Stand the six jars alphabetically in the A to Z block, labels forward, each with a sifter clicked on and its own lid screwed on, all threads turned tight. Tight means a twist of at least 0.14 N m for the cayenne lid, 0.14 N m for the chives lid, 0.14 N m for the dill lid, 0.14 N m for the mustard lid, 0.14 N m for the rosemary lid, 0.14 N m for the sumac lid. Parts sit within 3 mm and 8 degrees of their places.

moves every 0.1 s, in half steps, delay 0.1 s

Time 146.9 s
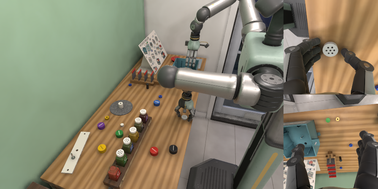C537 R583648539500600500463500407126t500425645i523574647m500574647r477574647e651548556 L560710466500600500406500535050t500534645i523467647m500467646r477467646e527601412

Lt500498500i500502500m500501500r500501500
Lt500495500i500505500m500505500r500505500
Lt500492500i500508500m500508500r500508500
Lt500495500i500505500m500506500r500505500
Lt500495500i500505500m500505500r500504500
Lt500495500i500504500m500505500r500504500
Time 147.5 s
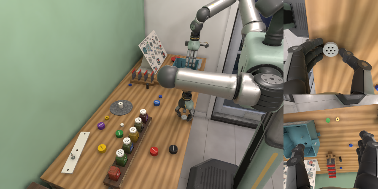C537 R583648539500600500463500407126t500425645i523574647m500574647r477574647e651548556 L560710466500600500406500535038t500529645i523474646m500473646r477473646e527601412

Lt500497499i500501500m500501500r500501500
Lt500496499i500501500m500502500r500501500
L501496497t500495499i500502500m500503499r500502500
L501482497m500504499r500502500
L500462496
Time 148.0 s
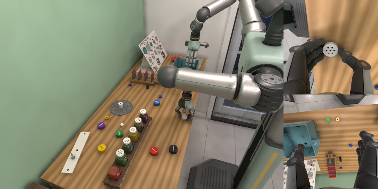C537 R583648539500600500463500407126t500425645i523574647m500574647r477574647e651548556 L560708466500600500406500535035t500526645i523477646m500473647r477477646e526600412

L491430487m500505499
L477402471t500498500
L450384449
L430386428e485408395
L418410414t500497499e497406387
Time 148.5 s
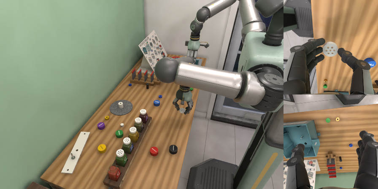C537 R583648540500600500463500407126t500425645i523574647m500574647r477574647e651548556 L550683456500600501406499535035t500526645i523478646m500474647r477477646e522581395

L413440412t500496499m500505499r500501500e504432388
L410468411
L412490410t500497499
L411498408
L412500410
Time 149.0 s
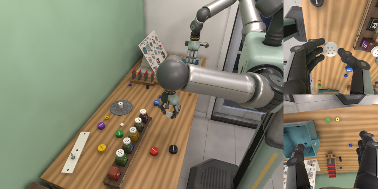C537 R583648539500600500463500407126t500425645i523574647m500574647r477574647e651548556 L526675432500600501406500535034t500526645i523478646m500474647r477478646e523573364

L413500412e516500425
L414500409498500501500
L413498412
L414498414
L414498414
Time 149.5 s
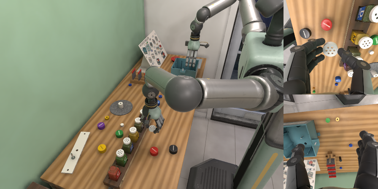C537 R583648539500600500463500407126t500425645i523574647m500574647r477574647e651548556 L501675407500600500406500535034t500526645i523478646m500474647r477478646e528575345

L413500412
L413498412
L417498414
L416498413
L414500414
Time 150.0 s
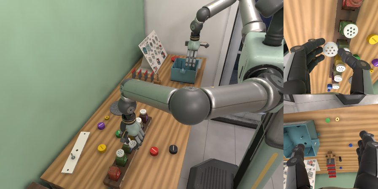C537 R583648539500600500463500407126t500425645i523574647m500574647r477574647e651548556 L477675383500600500406500535034t500526645i523478646m500474647r477478646e530578338

L416506417
L425514426
L446522447
L467528465
L486518485
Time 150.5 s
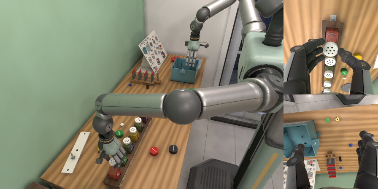C537 R583648539500600500463500407126t500425645i523574647m500574647r477574647e651548556 L459680366500600500406500535034t500526645i523478646m500474647r477478646e526583344

L498506496
hold
L504498500
hold
hold
L503498501
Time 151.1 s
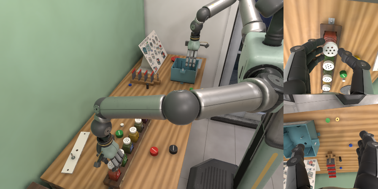C537 R583648539500600500463500407126t500425645i523574647m500574647r477574647e651548556 L458681365500600500406500535034t500526645i523478646m500474647r477478646e526584345

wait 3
L504500500
L504504498
L504506498502500499500
L504506498
L502508499
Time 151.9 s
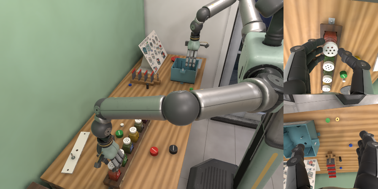C537 R583648539500600500463500407126t500425645i523574647m500574647r477574647e651548556 L459682365500600500406500535034t500526645i523478646m500474647r477478646e526585344

L502508499
L503508501e495514507
L504508500e496516504
L504510498e496518504
L502510499e495518507
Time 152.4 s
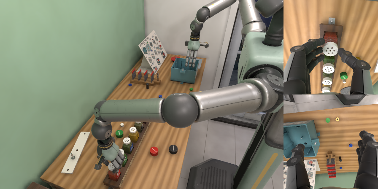C537 R583648539500600500463500407126t500425645i523574647m500574647r477574647e651548556 L459685365500600500406500535034t500526645i523478646m500474647r477478646e526588344

L502506499e496512506
L503496501e497496508
Le497494508
hold
hold
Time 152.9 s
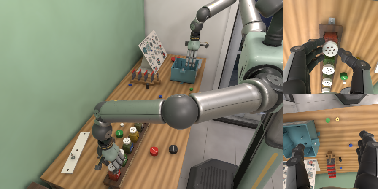C537 R583648539500600500463500407126t500425645i523574647m500574647r477574647e651548556 L459685365500600500406500535034t500525644i523478646m500474647r477478646e525588344

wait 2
Lt500499500m500503499
L502500499t500499500m500501500
Lt500501500i500499500m500499500r500499500
hold
Lt500502500i500498500m500499500r500498500
L502494499t500502500i500498500m500499500r500498500
L502488499t500504500i500495500m500496500r500495500
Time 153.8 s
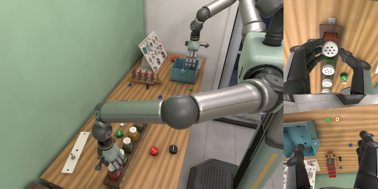C537 R583648539500600500463500407126t500425645i523574647m500574647r477574647e651548556 L458685365500600500406500535038t500527645i523477646m500472647r477477646e526588344

L503482501t500507500i500491500m500493500r500491500
L504478500m500494500
L500476500t500505500i500494500m500497500
L487484505m500500499r500497500
L476494510m500501500
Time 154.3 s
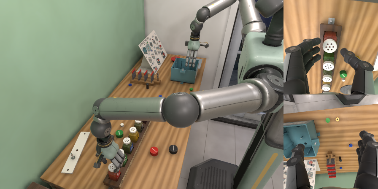C537 R583648539500600500463500407126t500425645i523574647m500574647r477574647e651548556 L457680365500600501406500535050t500534645i523468647m500466647r477468646e525586346

L472500512
L473500509
L485506505
L498512501
L504520498
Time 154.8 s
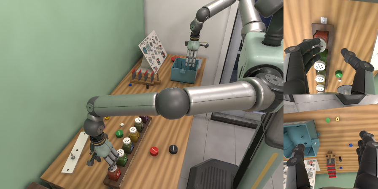C537 R583648539500600500463500407126t500425645i523574647m500574647r477574647e651548556 L451682367501600500406500535050t500534645i523467647m500467647r477467646e522589354

L504522498
L502528499
L500530500i500498501
hold
Li500497502
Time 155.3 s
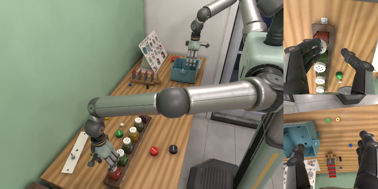C537 R584648539500600500463500407126t500425645i523574647m500574647r477574647e651548556 L452683367501600499406501535049t500534645i523469645m500468645r477467646e521590357

Li500497502m500498502
L501526497
Lt500501500i500496502m500498503
L501516497t500505500i500492502m500493503r500496500
L501500497i500491503
L507478501502494504500i500490502m500492502
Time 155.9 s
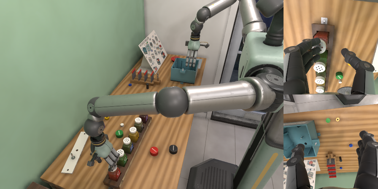C537 R583648539500600500463500407126t500425645i523574647m500574647r477574647e651548556 L451683368502600499406502535054t500537645i523465647m500465647r477465646e521590357

L518452504502486504500i500492501m500493501
L542448517502462504500i500500499m500499499
L569468535501434502500i500503499m500502499
L583488545500416500500i500504499m500503499
L589498552500408500500
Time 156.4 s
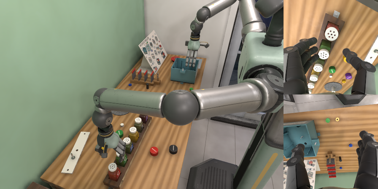C537 R583648539500600500463500407126t500425645i523574647m500574647r477574647e652548556 L462675373500600500400500499060t500539645i523461647m500461647r477464646e526584345

L590502553500404500500i500502500e518508460
L589502552500406500500
L589506552501408497500
L588524550501410497500
L590544549500408500500
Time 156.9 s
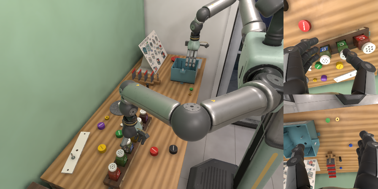C537 R583648539500600500463500407126t500425645i523574647m500574647r477574647e651548556 L488677388500600500444500417059t500539645i523463647m500462647r477464646e531589333

L588570550500406500500e492534511
L585590549502408499500e488540520
L572582540502424499500
L549554527502450499500
L524526512502474499500
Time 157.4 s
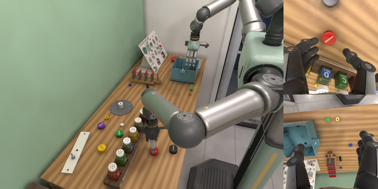C537 R583648539500600500463500407126t500425645i523574647m500574647r477574647e651548556 L507696400500600500512500401059t500539645i523463647m500462647r477464646e529598336

L511508504
hold
hold
hold
hold
L499498498
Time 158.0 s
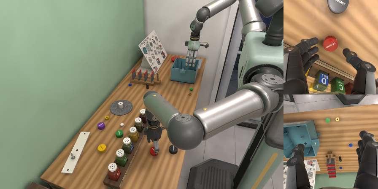C537 R583648539500600500463500407126t500425645i523574647m500574647r477574647e651548556 L508698400500600501516501401059t500539645i523463647m500462647r477464646e529599336

hold
hold
L502518499
L500536500
L499542498
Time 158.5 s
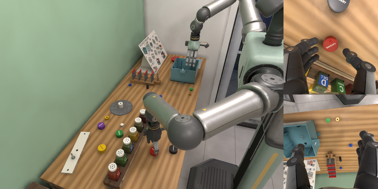C537 R583648539500600500463500407126t500425645i523574647m500574647r477574647e651548556 L508701400500600500516500401059t500539645i523463647m500462647r477464646e528601336

L500540500
L502524499498500501500
hold
hold
hold
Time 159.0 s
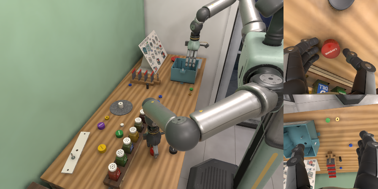C537 R583648539500600500463500407126t500425645i523574647m500574647r477574647e651548556 L507707400500600500516500401059t500539645i523463647m500462647r477464646e528604338

hold
Lt500497500i500504500m500504500r500503500
Lt500493500i500507500m500507500r500507500
Lt500490500i500510500m500510500r500510500
Lt500488500i500511500m500511500r500512500
Lt500488500i500512500m500512500r500512500
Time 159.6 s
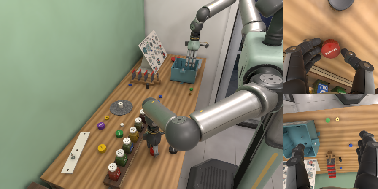C537 R583648539500600500463500407126t500425645i523574647m500574647r477574647e651548556 L507707400500600500516500401045t500533645i523470647m500469647r477470646e528604338

Lt500501500i500506500m500500499r500504500
Li500506500m500500499r500504500
Lt500496499i500501500m500505499r500500499
Lt500489498i500503499m500507499r500503499
Lt500484496i500504498m500509499r500505499
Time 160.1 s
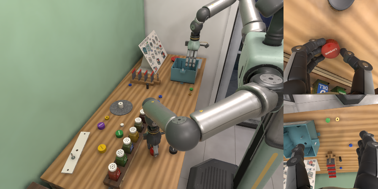C537 R583648539500600500463500407126t500425645i523574647m500574647r477574647e651548556 L507707400500600500516500401042t500530645i523480647m500470647r477479646e528604338

L500492491500494500500t500485496i500505498m500510498
L493476477500482500500m500511497
L483450453500460500500m500512498r500505499
L471422425500436500500e533464441
L459400409500418500500e539438440
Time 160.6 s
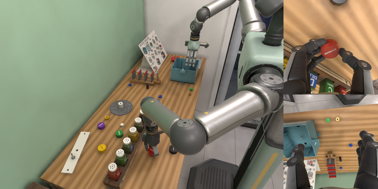C537 R583648539500600500463500407126t500425645i523574647m500574647r477574647e651548556 L503697391500600500544500410040t500528645i523481646m500470647r477480646e532599329

L448386405498406501500e538422452
L438394417498404501500e527426478
L427414431498402501500e509450500
L414438445498402501500e491458522
L405468458499404498500e472474546
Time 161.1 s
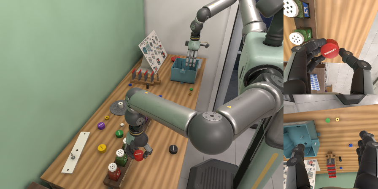C537 R583648539500600500463500407126t500425645i523574647m500574647r477574647e651548556 L485672369500600500598500481040t500528645i523481646m500470647r477480646e538583323

L399492473498406501500e457496562
L400510483498410501500e449508577
L415522491498428501500
L442528496499452503500
L470524499499474503500
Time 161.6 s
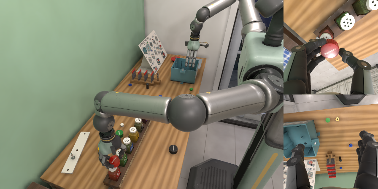C537 R583648539500600500463500407126t500425645i523574647m500574647r477574647e651548556 L460675365501600501586499551040t500528645i523481646m500470647r477480646e528585341

L493510499499490503500
L502502499
hold
hold
hold
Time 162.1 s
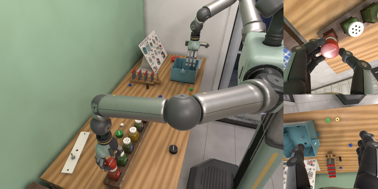C537 R583648539500600500463500407126t500425645i523574647m500574647r477574647e651548556 L459677364500600500584500555040t500528645i523481646m500470647r477480646e527586342

L503498501
hold
L504496500
hold
L503498501
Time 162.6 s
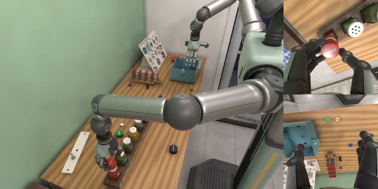C537 R583648539500600500463500407126t500425645i523574647m500574647r477574647e651548556 L459676365500600500584500555040t500528645i523481646m500470647r477480646e527586342

hold
hold
L503502501499500498500i500503499m500512497r500505498
L503506501496500497500
L503506501496500497500
L504506503496500497500
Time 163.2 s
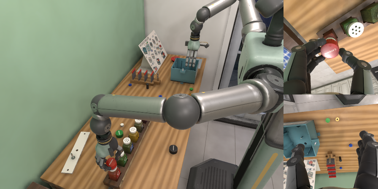C537 R583648539500600500463500407126t500425645i523574647m500574647r477574647e651548556 L459677365501600499584500555040t500528645i523481646m500470647r477480646e526586343

L504506500498500496500
L504508500
L504510498
L502508499498500501500
L502508499
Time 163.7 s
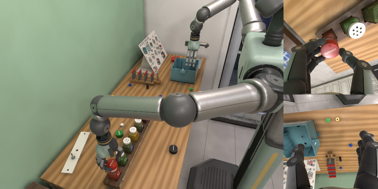C537 R583648539500600500463500407126t500425645i523574647m500574647r477574647e651548556 L459680365503600498584499555040t500528645i523481646m500470647r477480646e525588346

L503508501
L504508500
L504510500
L504510498
L502508499
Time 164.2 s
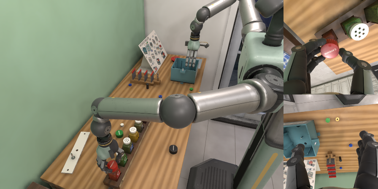C537 R583648539500600500463500407126t500425645i523574647m500574647r477574647e651548556 L459683365503600497584499555040t500528645i523481646m500470647r477480646e524590346

L503508501
L503508501
L503498501
hold
hold
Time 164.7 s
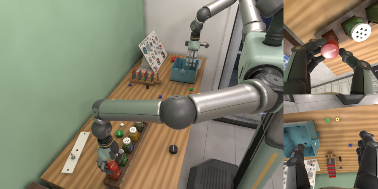C537 R583648539500600500463500407126t500425645i523574647m500574647r477574647e651548556 L459684365503600497584500555040t500528645i523481646m500470647r477480646e524590346

L502498499
hold
hold
L503500501500518500500
L503500501500540500500
L504502500502570499500
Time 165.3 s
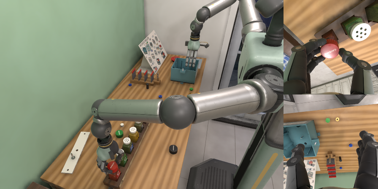C537 R583648539500600500463500407126t500425645i523574647m500574647r477574647e651548556 L459684365503600497586499551040t500528645i523481646m500470647r477480646e524590347

L505504497502594499500i500502500r500506498
L504502498500604500500
L504502498500608500500
L504504498502608499500e502500495
L503502496502610499500
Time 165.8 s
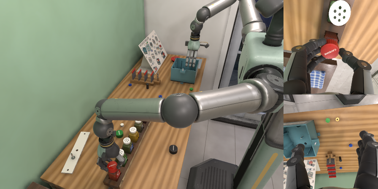C537 R583648539500600500463500407126t500425645i523574647m500574647r477574647e651548556 L459684365499600496591499459040t500528645i523481646m500470647r477481645e526587344

L503502496500610500500e504506489
L501502497500610500500
L502502499500608500500e502504495
L502502499500608500500e500512496
L502502499500608500500
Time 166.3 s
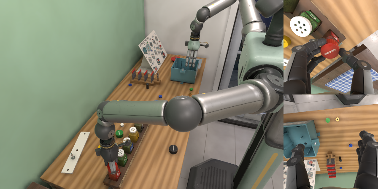C537 R583648539500600500463500407126t500425645i523574647m500574647r477574647e651548556 L459685364496600499512499401040t500528645i523481646m500470647r477481645e527588340

L501502497500610500500e498506501
L500502500502608499500
L501502502502610499500e496506506
L501502502500610500500e494514510
L503502501500610500500
